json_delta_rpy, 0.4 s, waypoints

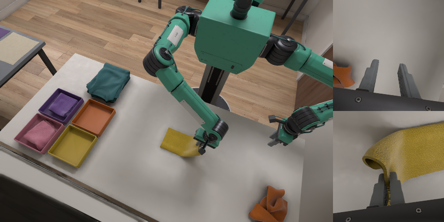R 564 60 99, 1 -19 -98, 2 -98 19, 6. L 445 363 193, 9 -10 -99, -99 8 -9, 34. Base. Camera 977 18 1049, -47 -17 -86, -40 91 4

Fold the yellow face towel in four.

{"right": {"position": {"x": -0.1, "y": -22.8, "z": 17.1}, "rotation": {"roll": 5.3, "pitch": 0.3, "yaw": -0.3}, "grip": 0.04}, "left": {"position": {"x": 0.0, "y": 0.2, "z": -0.1}}, "base": {"forward": -0.1, "left": 0.1, "turn_left": 0.0}}
